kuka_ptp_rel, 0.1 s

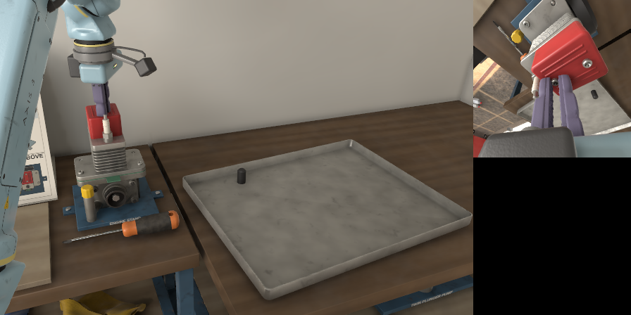R joints 39 30 26 89 -36 76 -96, 553 -191 207, 0 0 -100, 91 -41 0, 7. Torso joints 480. Base. Camera -201 -146 507, 81 -33 -48, -36 -93 3

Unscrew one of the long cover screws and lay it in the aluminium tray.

PTP_REL {A1 1.43, A2 0.39, A3 2.21, A4 0.05, A5 -1.53, A6 0.30, A7 -10.61}
GRIP(0.0)
